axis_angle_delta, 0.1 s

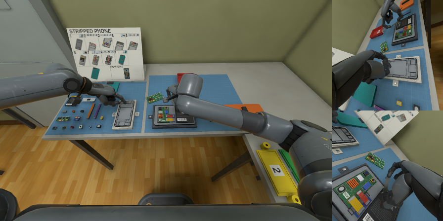R 551 -43 866, 3 -3 -100, 95 30 2, 28, tips 17 16 108, 27 77 110, 6 45 65, -13 42 57. L 512 255 886, -4 5 -100, -60 80 7, 0, tips 35 -77 95, 30 -110 121, 6 -40 65, -13 -38 59. Base. Head 0 52. Camera 126 0 1339, 62 0 -78, -1 -100 0

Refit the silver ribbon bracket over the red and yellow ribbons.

right position: -2.7 0.6 -0.3; rotation: -0.06 0.00 -1.00 9.0; gripper: 1.3; thumb: 0.2 1.2 -0.3; index: -0.1 -1.2 -0.4; middle: 0.0 0.0 0.0; ring: 0.0 0.0 0.1
left position: 0.0 0.0 0.0; thumb: 0.0 0.0 0.0; index: 0.0 0.0 0.0; middle: 0.0 0.0 0.1; ring: 0.0 0.0 0.0
base: 0.0 0.0 0.0
head: 0.0 -0.1
